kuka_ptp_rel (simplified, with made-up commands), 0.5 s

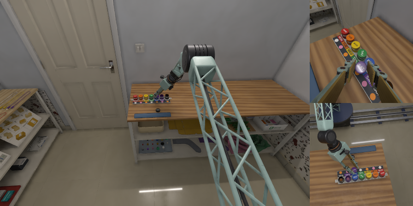R joints 2 70 60 46 37 -84, 1171 111 99, 37 42 -83, 74 -67 -1, 41. Torso joints 208. Camera 66 205 870, 78 -5 -62, -6 -100 0

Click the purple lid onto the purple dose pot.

PTP_REL {A1 2.74, A2 5.97, A3 -14.17, A4 -6.48, A5 8.56, A6 4.82}
GRIP(31.8)
